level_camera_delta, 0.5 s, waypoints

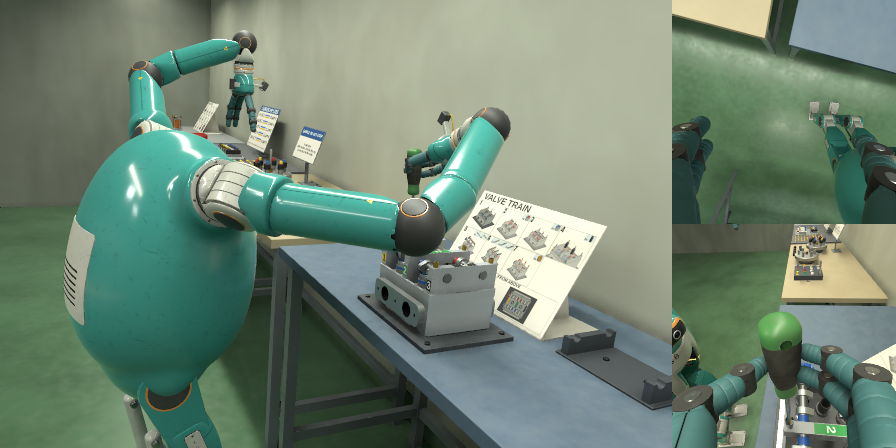R 194 175 1260, -44 49 76, 87 0 50, 25, tips 0 -22 145, 12 21 146, -12 19 146. L -273 145 1736, 0 100 0, 56 0 -83, 126, tips 0 75 145, 12 -74 147, -12 -74 147. Base. Camera 1400, 2 24 97, 100 -7 0

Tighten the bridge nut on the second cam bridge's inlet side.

R503500501500541499486t500527488i500477491m500481493 L500500500 B500500500
